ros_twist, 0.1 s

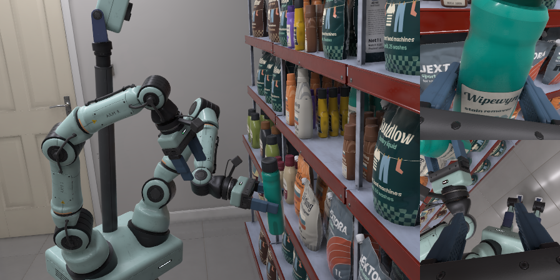R 315 -22 1193, 8 39 -92, 22 -90 -37, 66. L 428 181 1048, 89 40 -21, 39 -92 -11, 79. Camera 1071 -774 1558, -65 71 -27, 75 66 -7

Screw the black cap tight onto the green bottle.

right_twist: {linear: {x: 0.077, y: 0.179, z: -0.123}, angular: {x: -0.39, y: 0.05, z: 0.37}}
right_gripper: {position: 0.066}
left_twist: {linear: {x: -0.109, y: -0.131, z: -0.153}, angular: {x: 0.13, y: 0.00, z: -0.14}}
left_gripper: {position: 0.069}
